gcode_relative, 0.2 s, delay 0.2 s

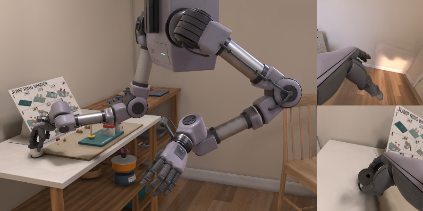R 533 -382 48, 32 2 -95, 36 -93 10, 44, tips 15 14 125, 23 74 126, 5 72 125, -11 40 66, -27 38 59. L 243 364 164, 72 -6 -69, -24 -95 -17, 96, tips 15 12 123, 26 -105 124, 5 -106 125, -16 -106 122, -40 -102 103. Base. Camera 511 1317 619, -30 -92 -24, -95 31 -2

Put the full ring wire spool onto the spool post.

T1 G91 G1 X-0.2 Y-0.1 Z21.2 A-0.2 B0.0 C-1.0 S26.3
T1 M100 (index) 0.0 -2.5 -0.2
T1 M100 (middle) 0.0 -2.5 -0.4
T1 M100 (ring) 0.0 0.0 -1.8
T1 M100 (little) -0.1 0.0 -1.7
